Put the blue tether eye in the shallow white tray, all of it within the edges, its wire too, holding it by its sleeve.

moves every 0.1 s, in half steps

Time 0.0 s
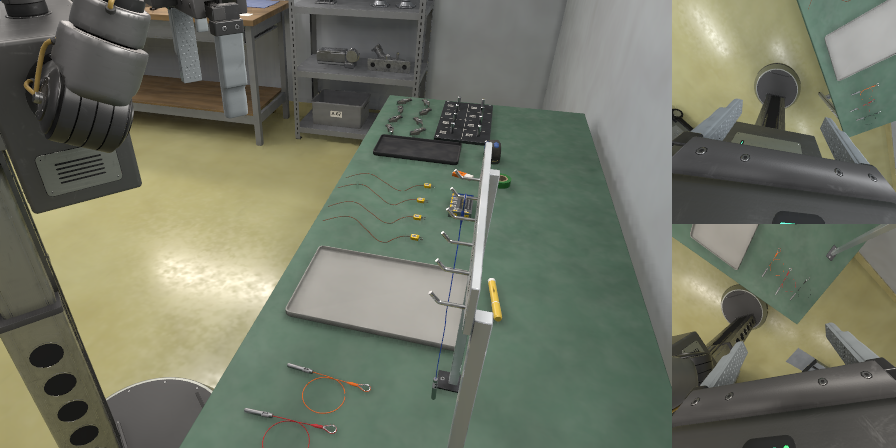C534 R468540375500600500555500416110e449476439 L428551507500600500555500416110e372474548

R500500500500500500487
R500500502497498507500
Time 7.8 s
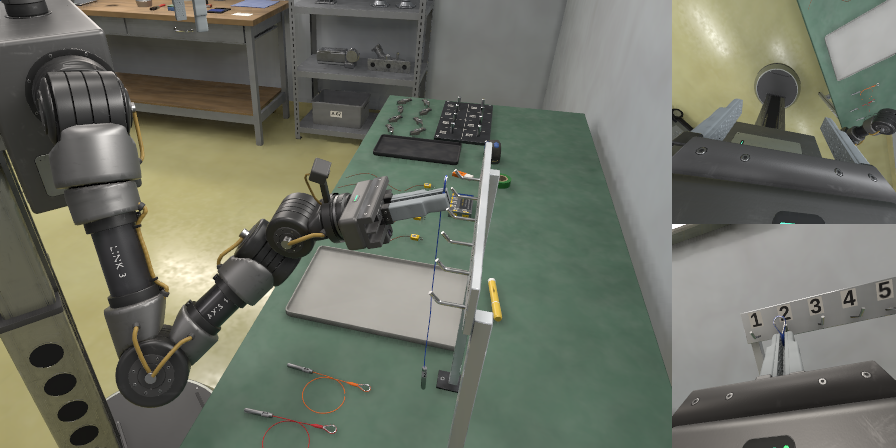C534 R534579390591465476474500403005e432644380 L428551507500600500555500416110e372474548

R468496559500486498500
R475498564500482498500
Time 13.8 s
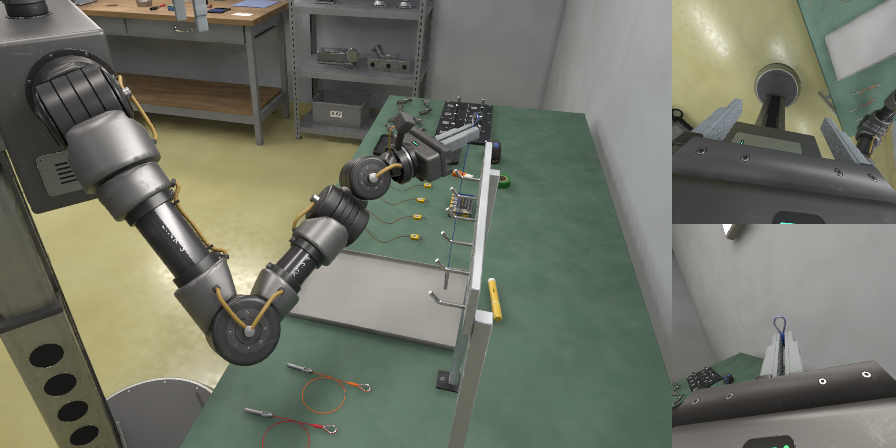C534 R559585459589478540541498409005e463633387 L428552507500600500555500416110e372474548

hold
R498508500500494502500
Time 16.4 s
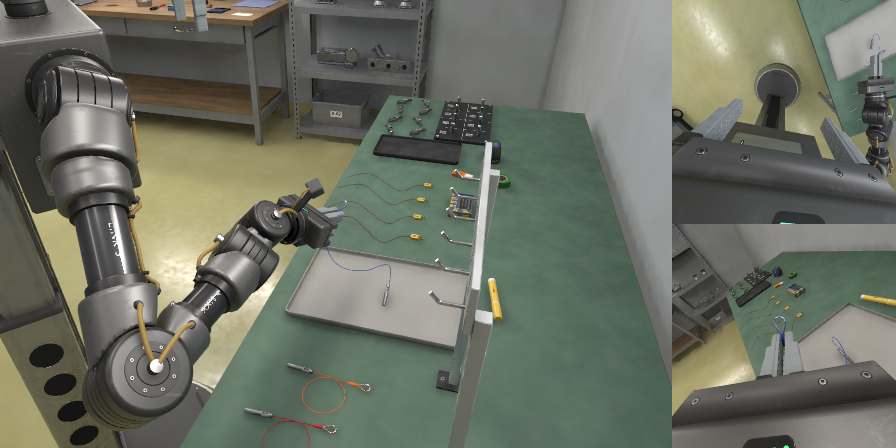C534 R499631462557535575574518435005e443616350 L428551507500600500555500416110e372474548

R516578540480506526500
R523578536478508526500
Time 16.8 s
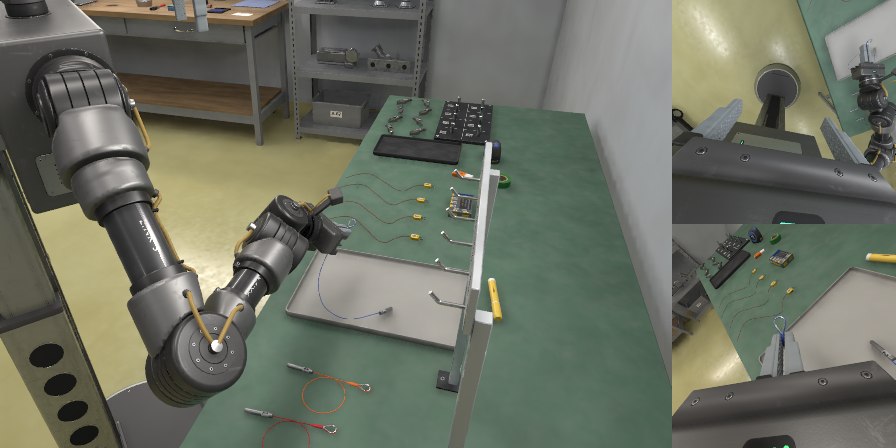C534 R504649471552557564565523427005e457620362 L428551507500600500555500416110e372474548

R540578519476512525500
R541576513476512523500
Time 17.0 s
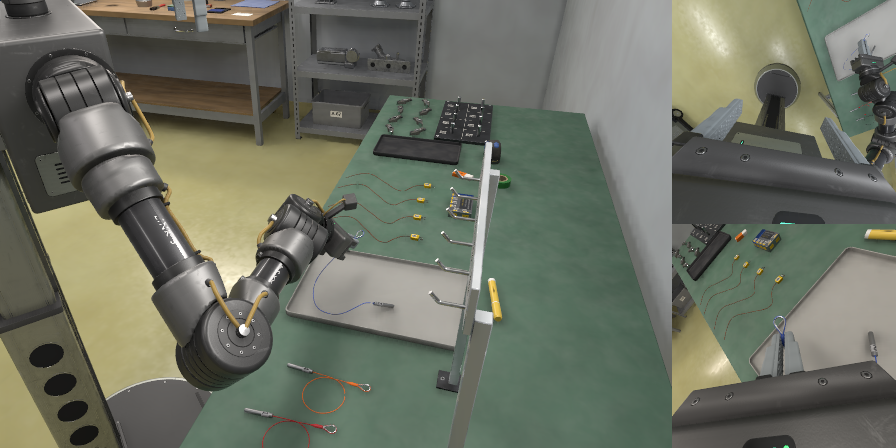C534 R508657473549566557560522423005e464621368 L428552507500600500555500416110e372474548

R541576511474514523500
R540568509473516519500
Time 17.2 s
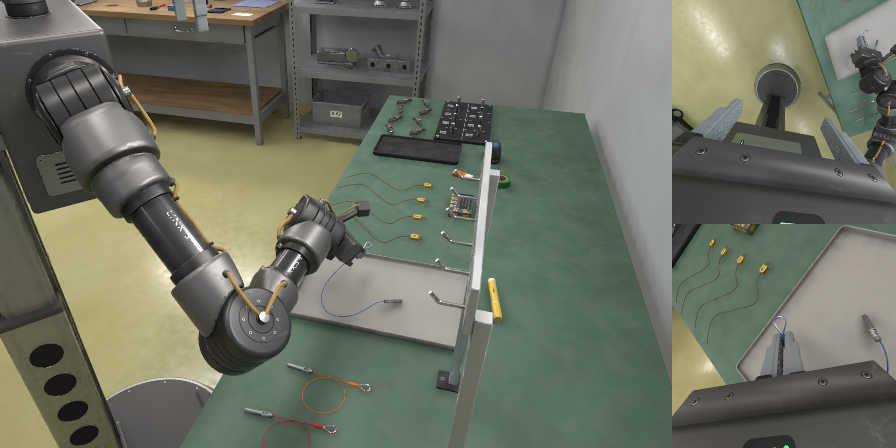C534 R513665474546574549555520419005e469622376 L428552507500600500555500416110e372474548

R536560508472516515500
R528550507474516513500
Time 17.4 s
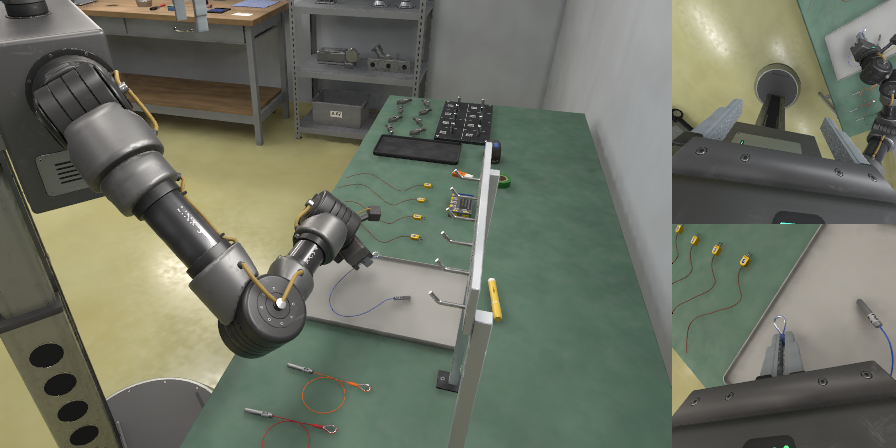C534 R517672475544581539549515414005e473623385 L428552507500600500555500416110e372474548

R521540504474516511500
R515528503475516509500
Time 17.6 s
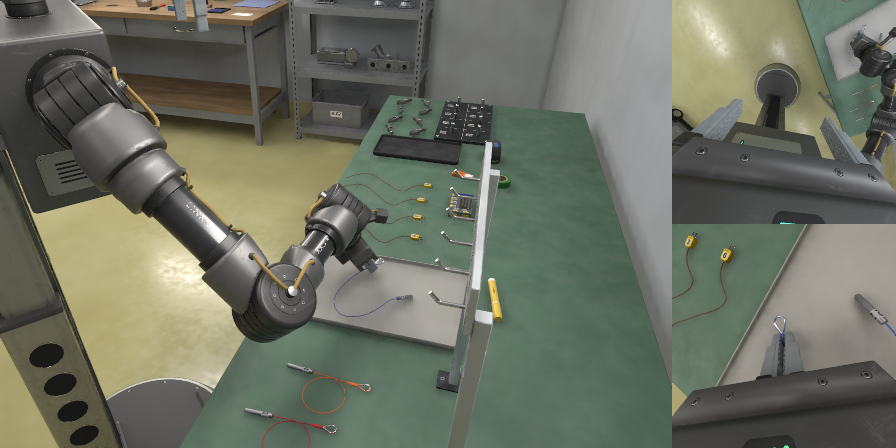C534 R519676475543586529544509410005e476624393 L428552507500600500555500416110e372474548

R509516502479514506500e531494569
R504506501486508503500e523490545
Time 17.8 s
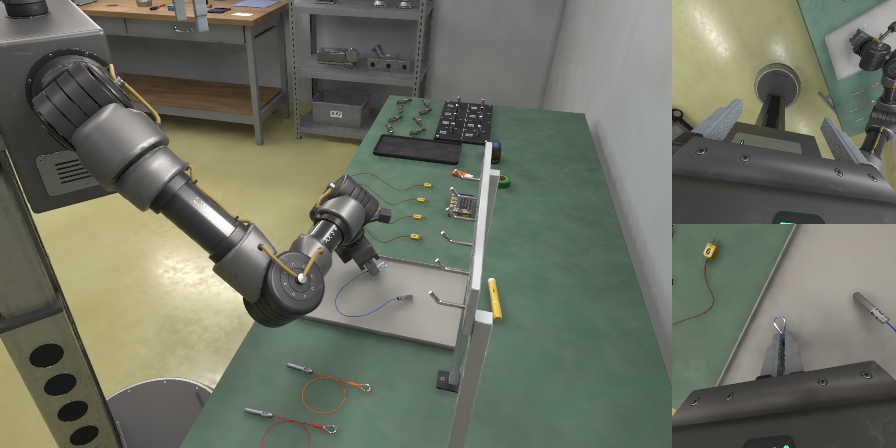C534 R520678476542588521539503408005e479624400 L428552507500600500555500416110e372474548

hold
hold
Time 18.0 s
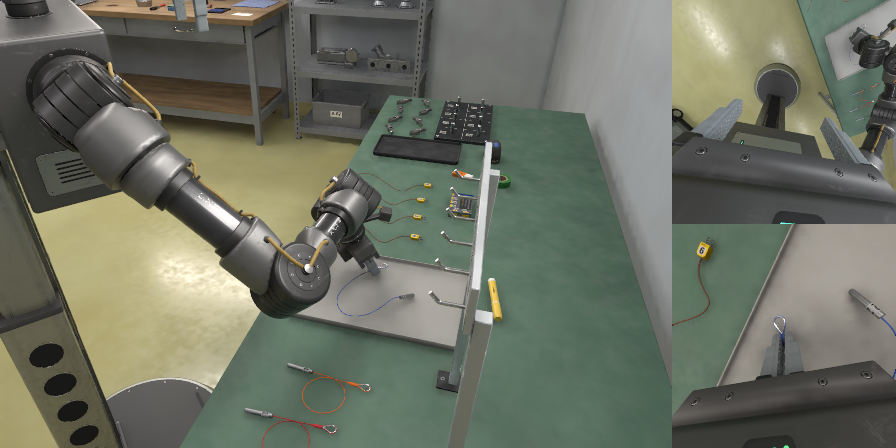C534 R520678476542589518538500407005e481623403 L428552507500600500555500416110e372474548

hold
hold
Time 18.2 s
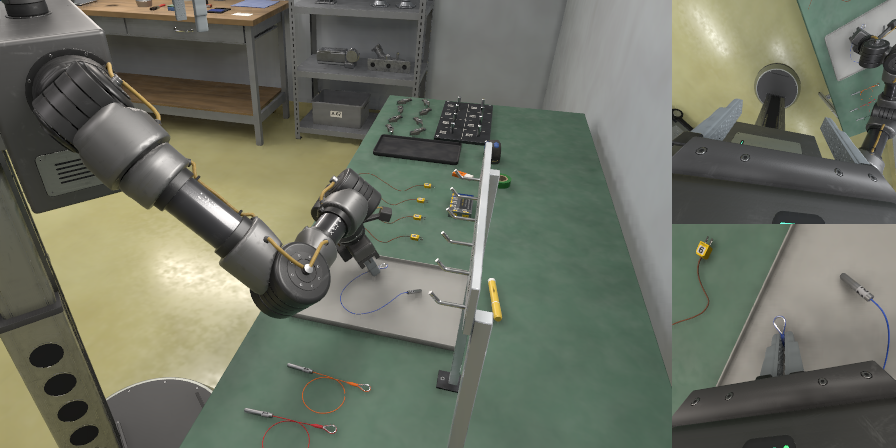C534 R520678476542589518538500407005e481623403 L428551507500600500555500416110e372474548

hold
hold
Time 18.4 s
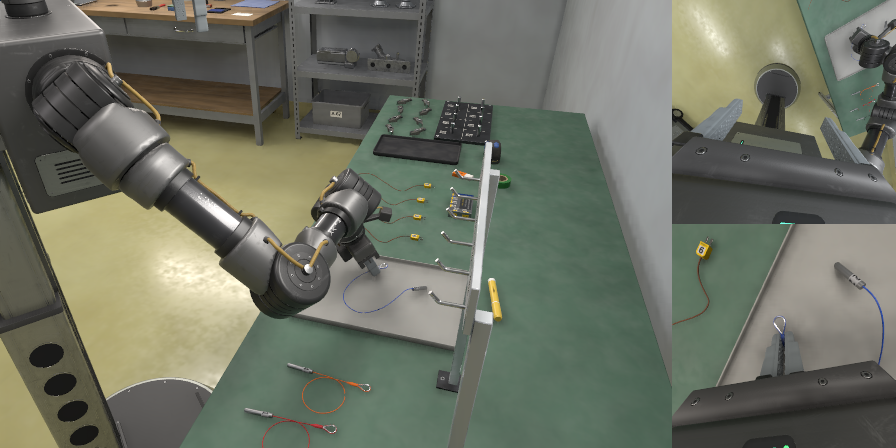C534 R520678476542589518538500407005e481623403 L428552507500600500555500416110e372474548

hold
hold
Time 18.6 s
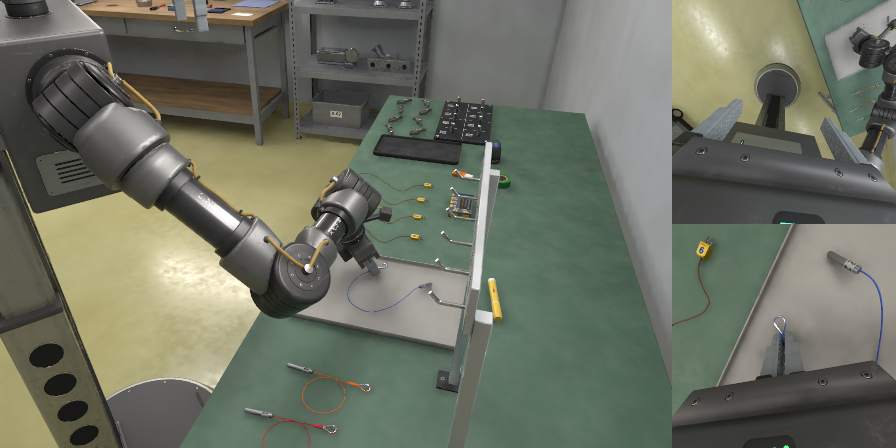C534 R520678476542589518538500407005e481623403 L428552507500600500555500416110e372474548

hold
hold
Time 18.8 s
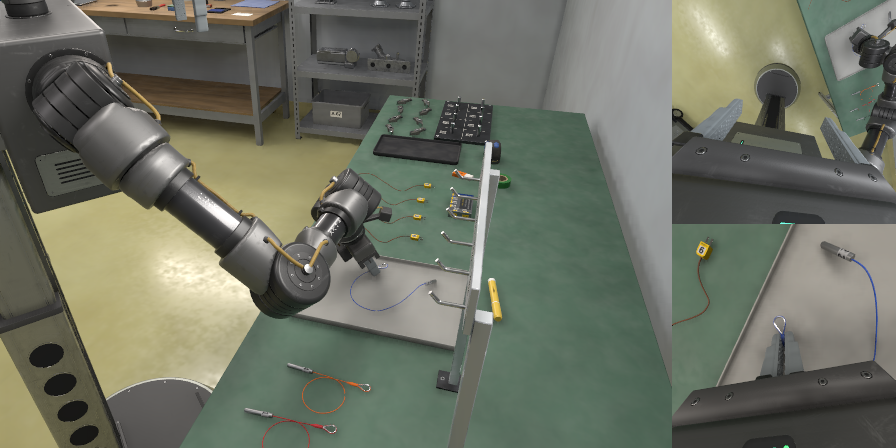C534 R520678476542589518538501407005e481623403 L428552507500600500555500416110e372474548

hold
hold
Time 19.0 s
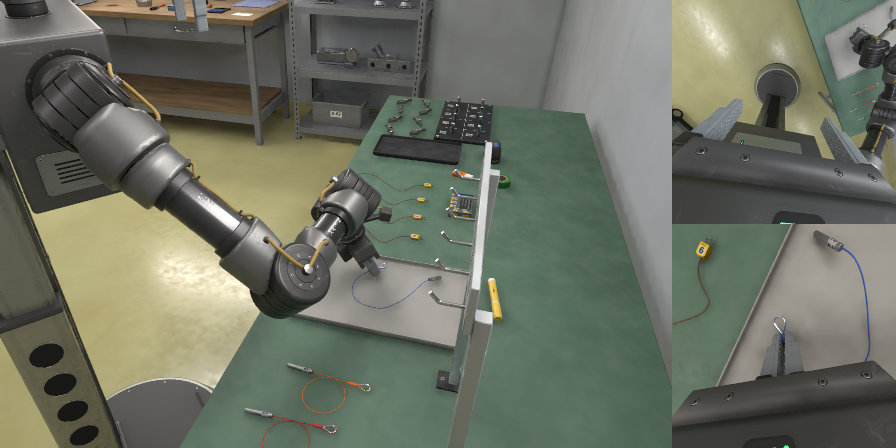C534 R520678476542589518538501407005e481623403 L428552507500600500555500416110e372474548

hold
hold
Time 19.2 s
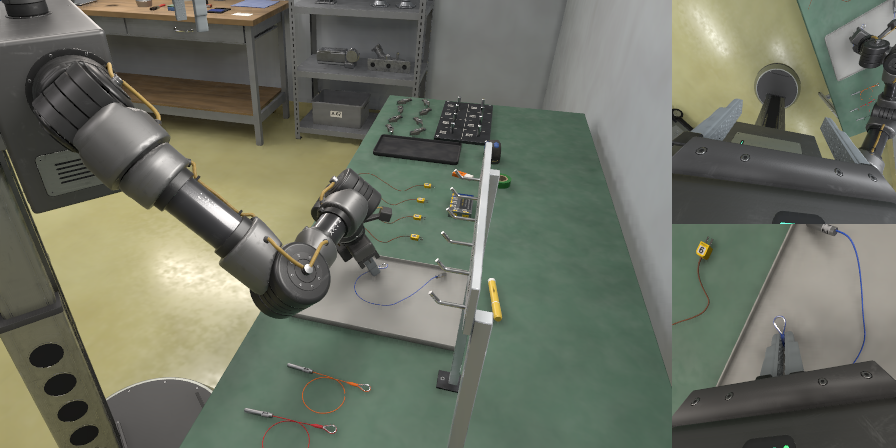C534 R520678476542589518538501407005e481623402 L428552507500600500555500416110e372474548

hold
hold
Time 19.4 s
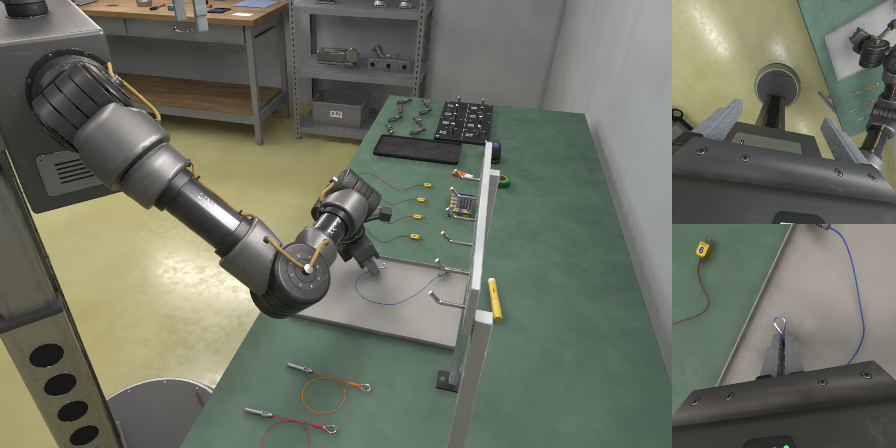C534 R520678476542589518538501407005e481623402 L428552507500600500555500416110e372474548

hold
hold
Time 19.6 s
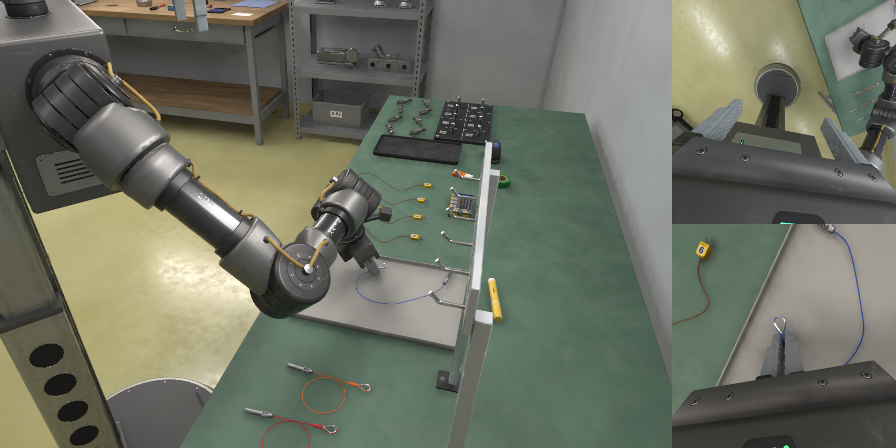C534 R520678476542589518538501407005e481623402 L428552507500600500555500416110e372474548

hold
R485494495502490498500e504488477
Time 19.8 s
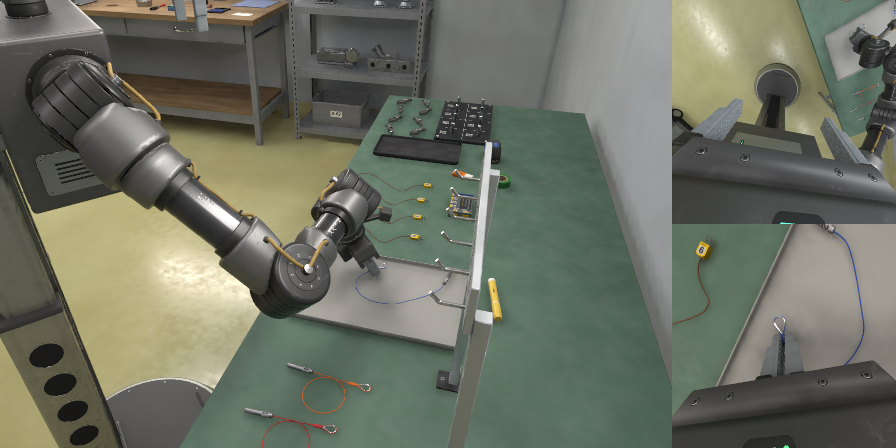C534 R520678476542589518538501407005e481623402 L428552507500600500555500416110e372474548

R465486488501478496500e505478452
R437476481503468493500e506468434
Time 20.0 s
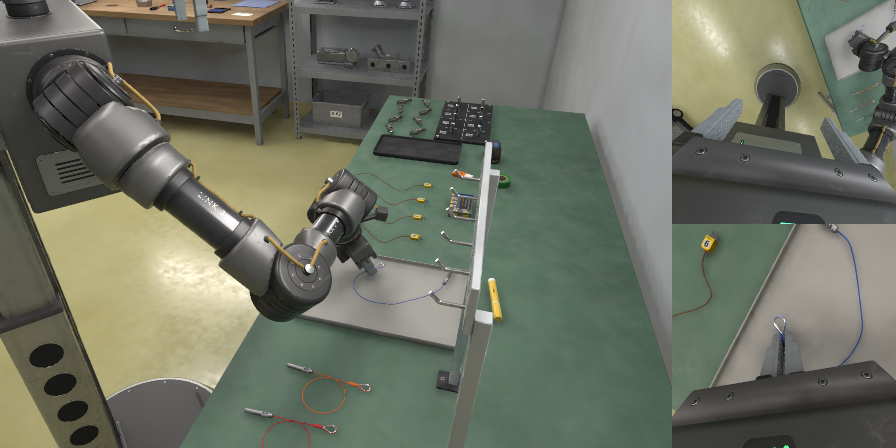C534 R517677475542588521544500410005e481621398 L429552507500600500555500416110e372474548

R414472477503466495500e503468428
R396476475505464495500e489476429
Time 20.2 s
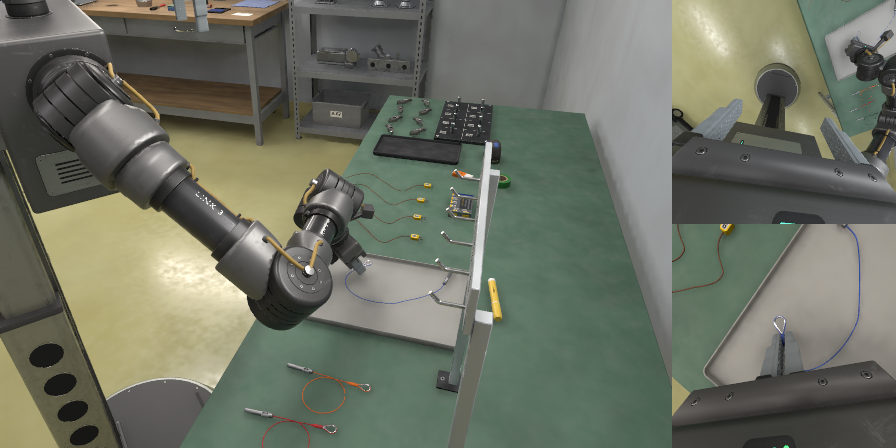C534 R509674472542587527554500416005e481618391 L428552507500600500555500416110e372474548

R391480473505466495500
R400486478504470497500
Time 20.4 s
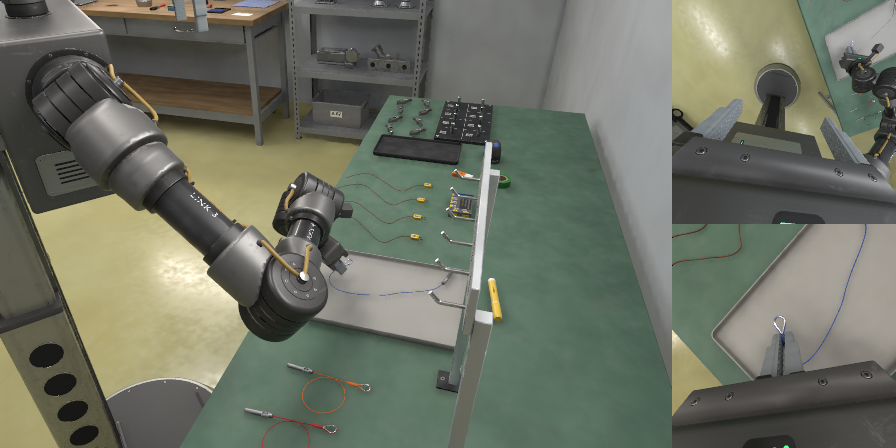C534 R501672470540586532562500422005e479617384 L428552507500600500555500416110e372474548

R421490482504478497500
R450496491
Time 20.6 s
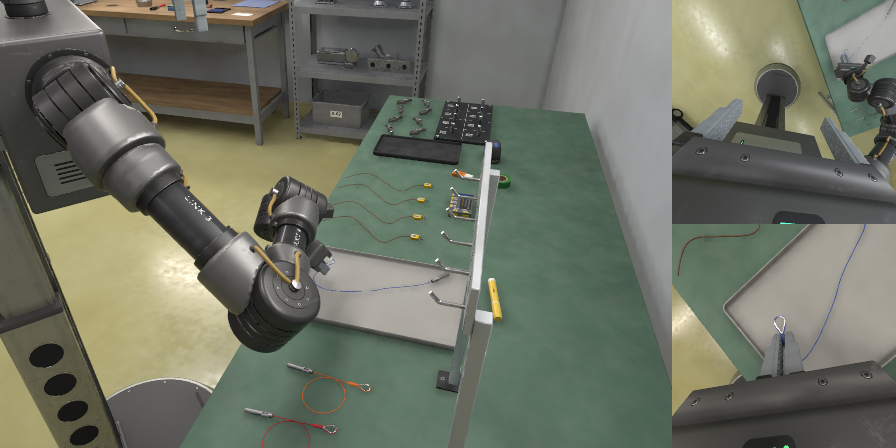C534 R491671468538585537569500428005e477616380 L428551507500600500555500416110e372474548

R479502496500496500500
R513508502498500502500
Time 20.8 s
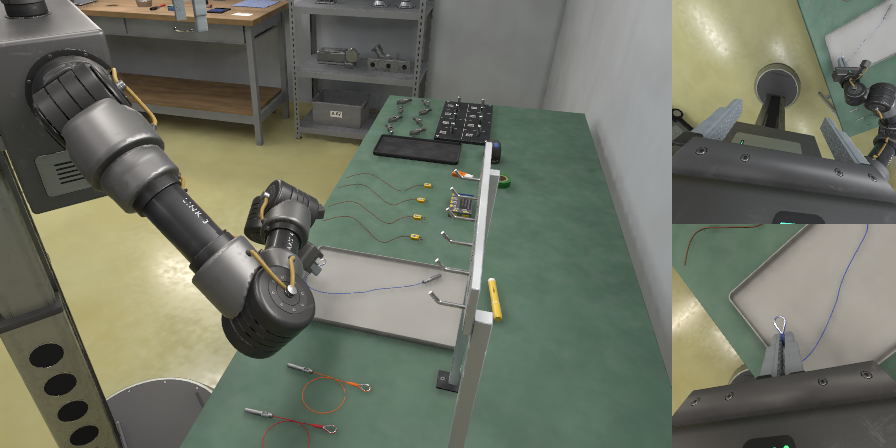C534 R487671467537585538571500430005e476617379 L428551507500600500555500416110e372474548

R536514506498504502500
R556520508496506503500
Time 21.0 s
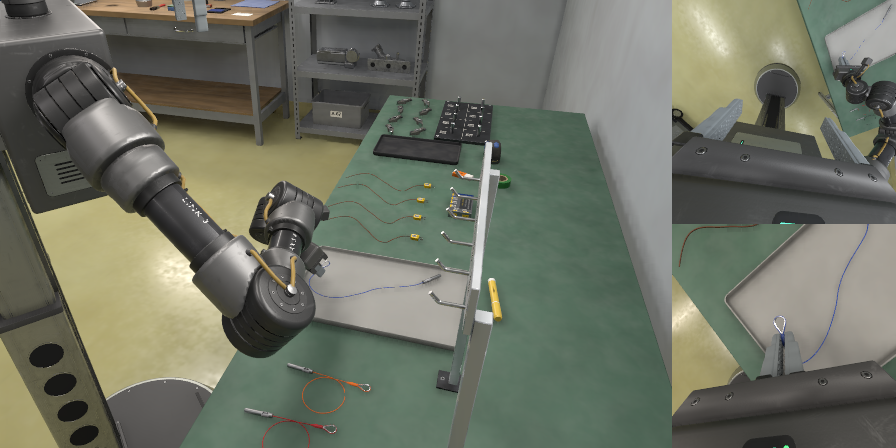C534 R490672468537585537571500429005e476617379 L428551507500600500555500416110e372474548

R569524508495508505500
R571524507495510505500
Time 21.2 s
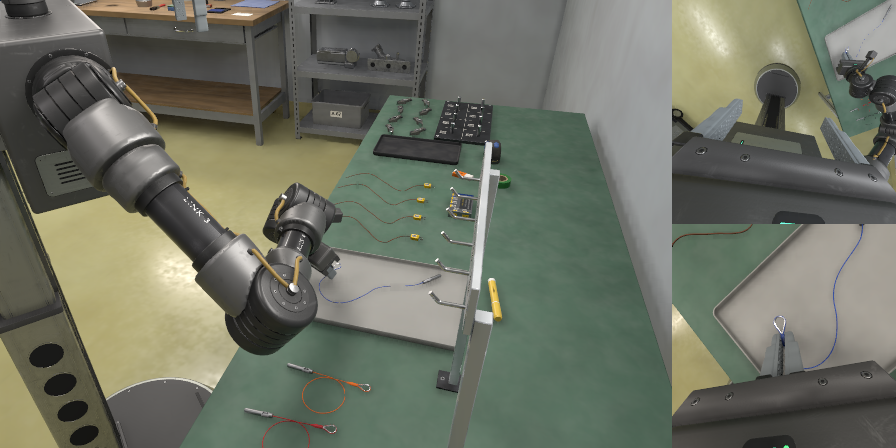C534 R497675468536587535569500428005e477617381 L428551507500600500555500416110e372474548

R562522505495510505500
R547516503495508505500
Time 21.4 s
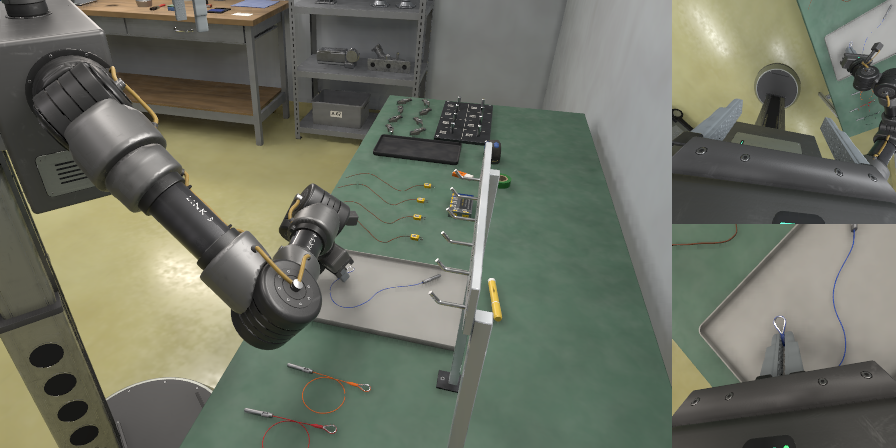C534 R504677469536588532566500425005e478617383 L428552507500600500555500416110e372474548

R531508500497506505500
R514502501498504502500
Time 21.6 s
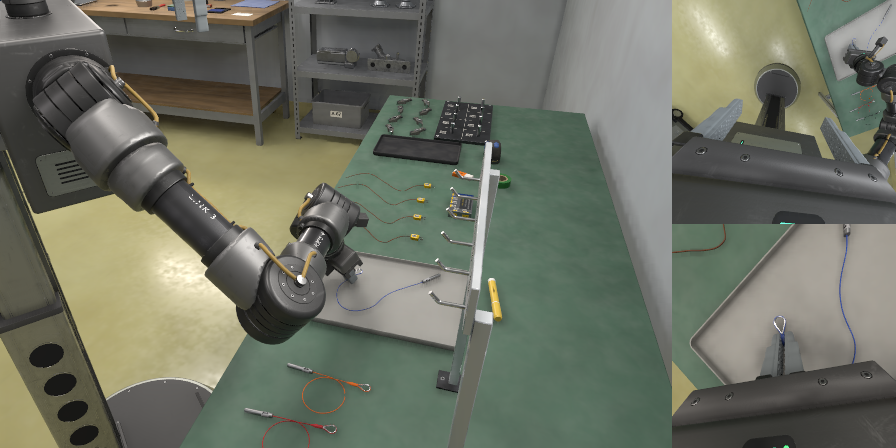C534 R507678469535589530565500424005e479617385 L428552507500600500555500416110e372474548

hold
hold
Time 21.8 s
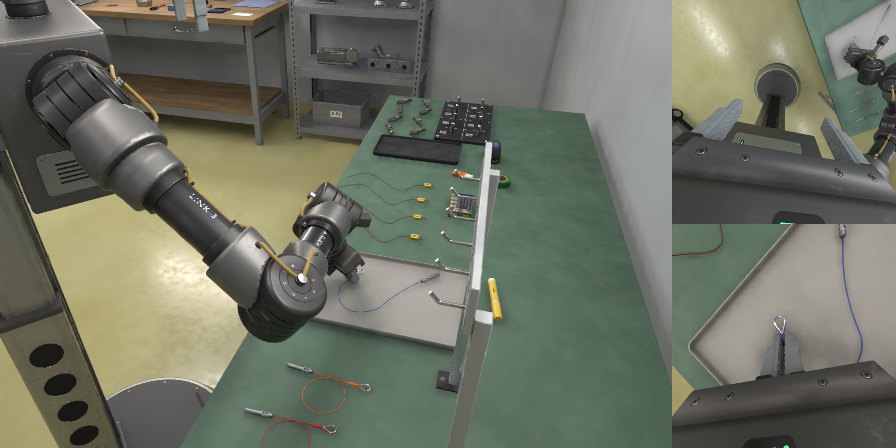C534 R508678469535589530564501423005e480617386 L428552507500600500555500416110e372474548

hold
hold
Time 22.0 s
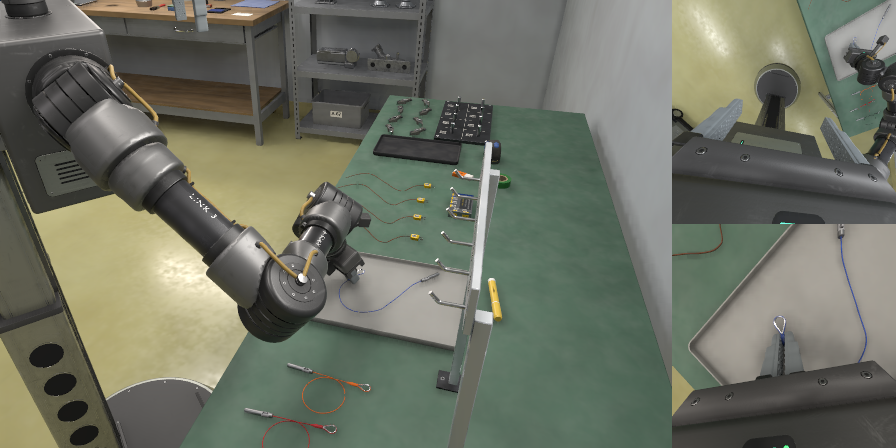C534 R508678469535589530564501423005e480617386 L428551507500600500555500416110e372474548

hold
hold
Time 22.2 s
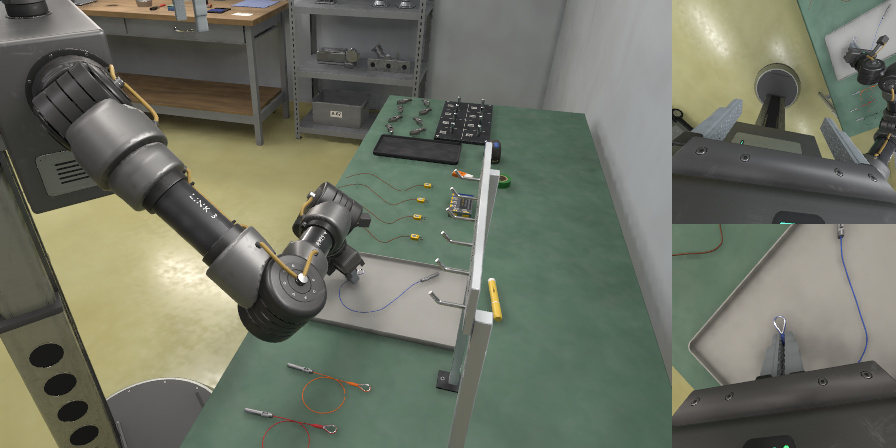C534 R508678469535589529564500423005e480617386 L428552507500600500555500416110e372474548

R500500498500500500519
hold
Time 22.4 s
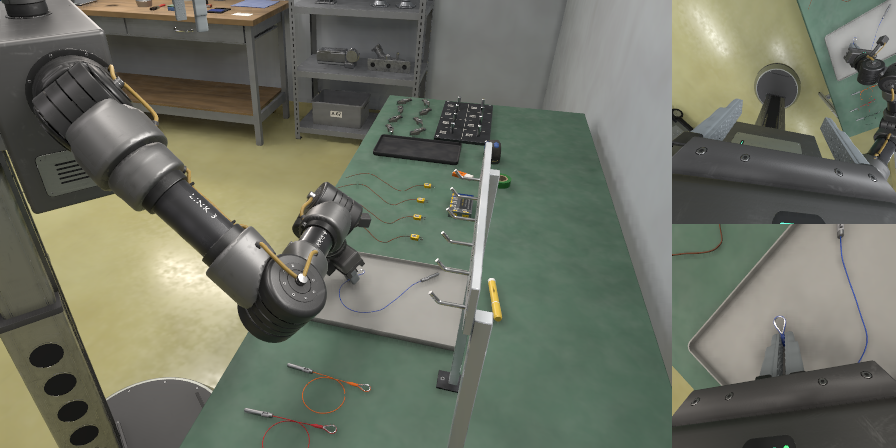C534 R508678469535589529564500423013e480617386 L428552507500600500555500416110e372474548

hold
hold
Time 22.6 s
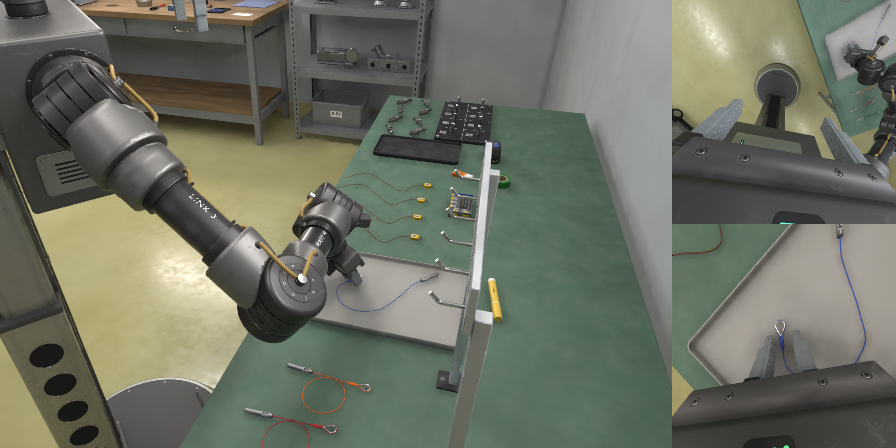C534 R508678469535589530564501423024e480617386 L428552507500600500555500416110e372474548

R500498500
R498490500502500498500
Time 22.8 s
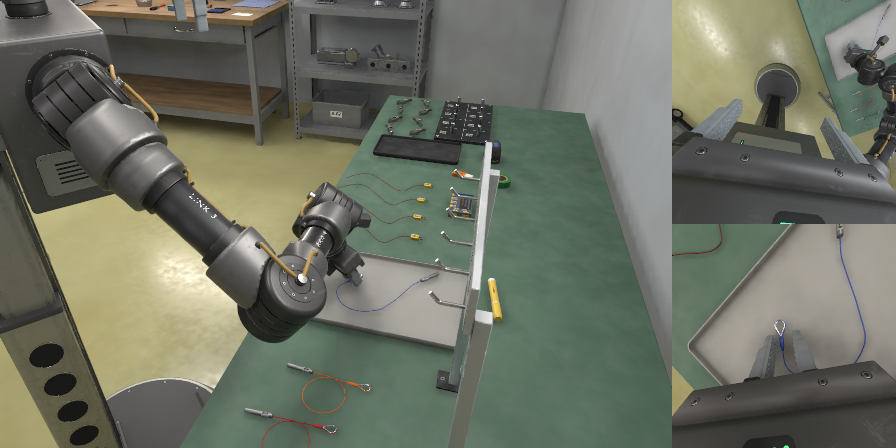C534 R508678469535589529564501423024e480617386 L428552507500600500555500416110e372474548

R498476500503500495506
R495454497507500493500
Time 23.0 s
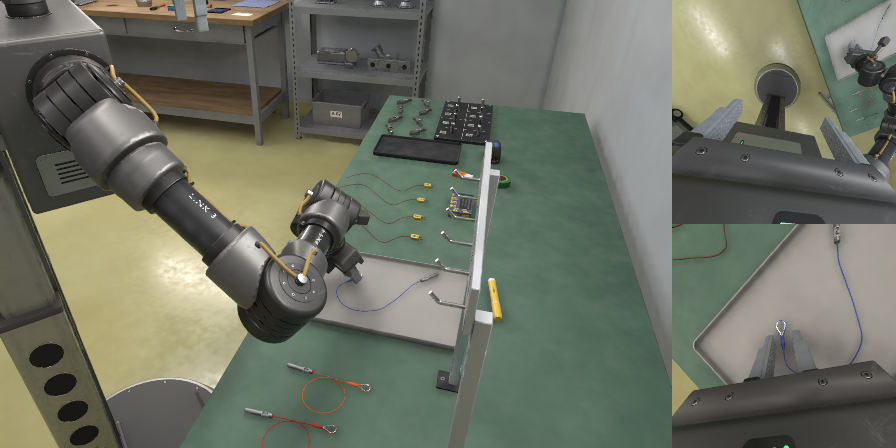C534 R507675469536588531564500423024e480616385 L428552507500600500555500416110e372474548

R495434495508500488521
R493420495510500486500
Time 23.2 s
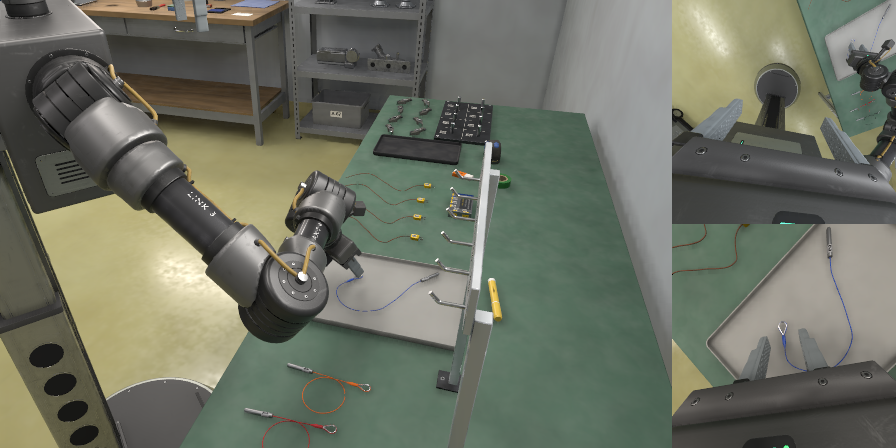C534 R507670468539586533564500423040e480614383 L428552507500600500555500416110e372474548

R493414495512500486519e523452481
R493420495510500488500e531438482
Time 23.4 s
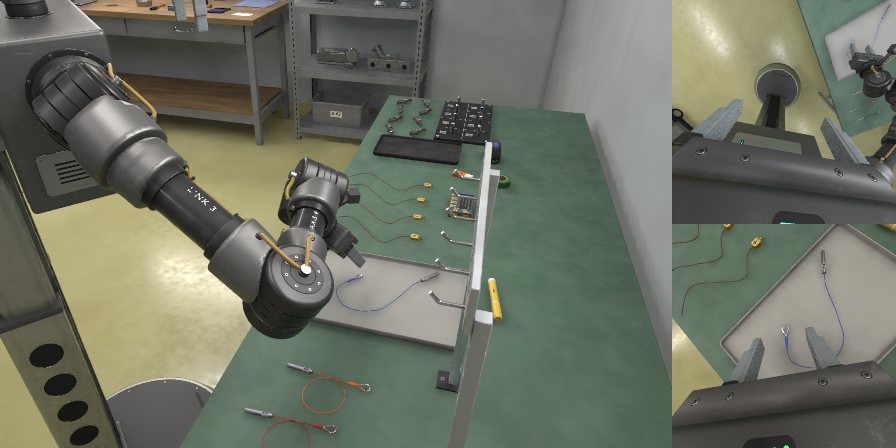C534 R506659468545581537564500423059e482610381 L428552507500600500555500416110e372474548

R495434497508500488500e532436486
R498454498507500493500e523452492
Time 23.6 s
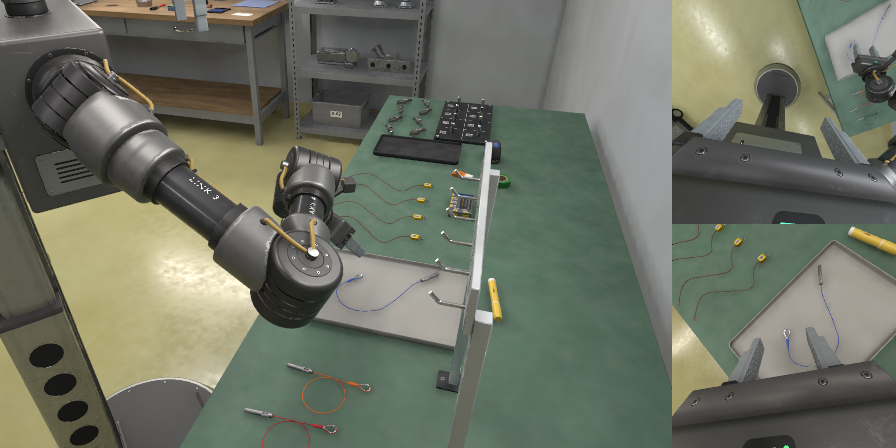C534 R506653467548579539564499423059e486603380 L428552507500600500555500416110e372473548

R498472498503500495500e515472493
R498488498e508488499
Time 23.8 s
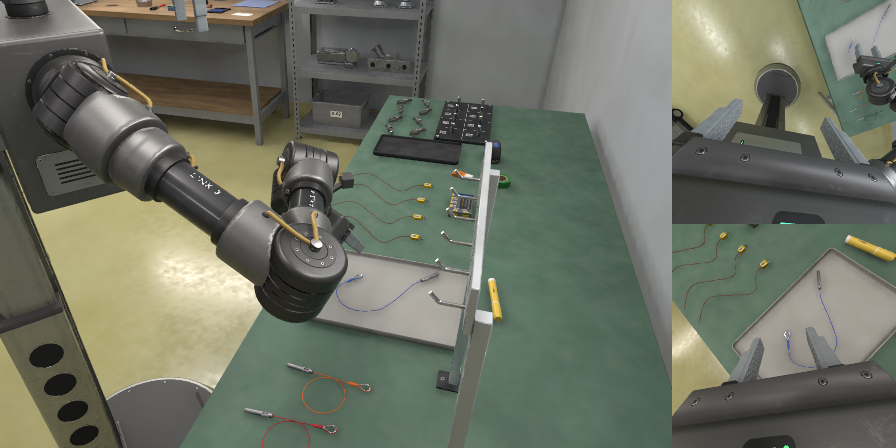C534 R505650467549578540564499423059e487600379 L428551507500600500555500416110e372474548

Re504494501
hold
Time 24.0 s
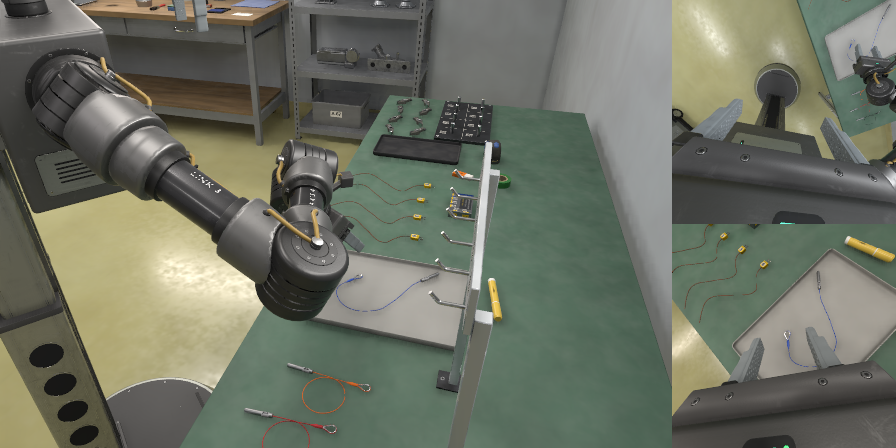C534 R505650467549578540564499423059e488599379 L428552507500600500555500416110e372473548

hold
hold
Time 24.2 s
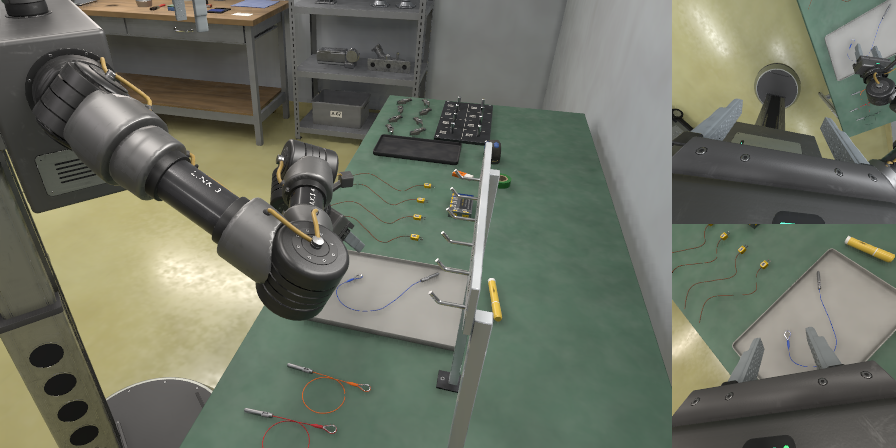C534 R505650467549578540564499423059e488599379 L428552507500600500555500416110e372473548

hold
hold
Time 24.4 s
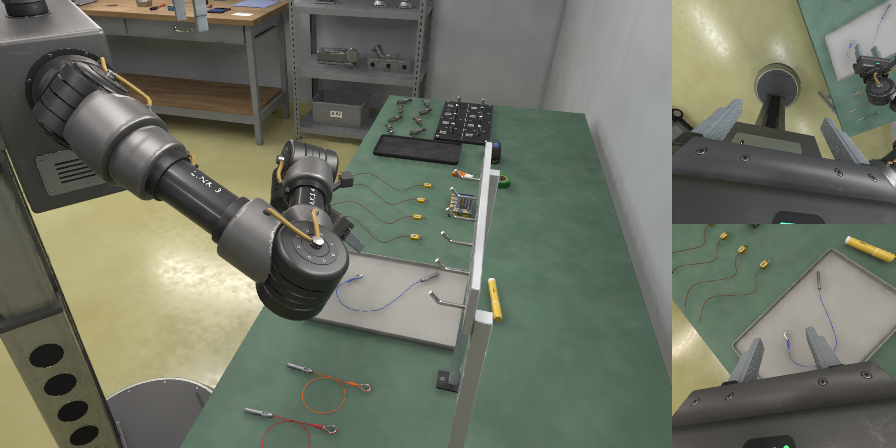C534 R505650467549578540564499423059e488599379 L428552507500600500555500416110e372473548

hold
hold
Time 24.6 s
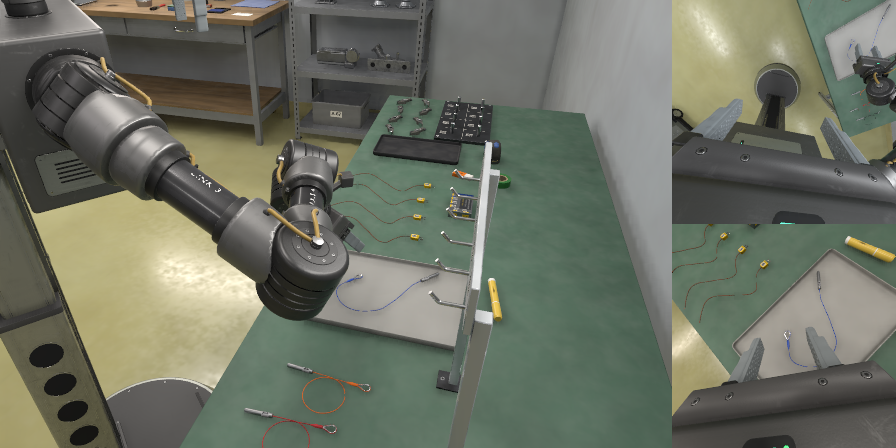C534 R505650467549578540564499423059e488599379 L428552507500600500555500416110e372473548

hold
hold
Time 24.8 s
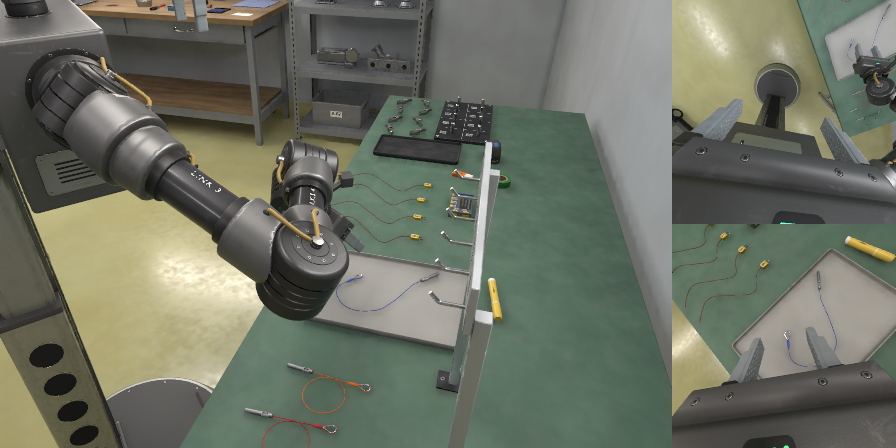C534 R505650467549578540564499423059e488599379 L428552507500600500555500416110e372473548

done
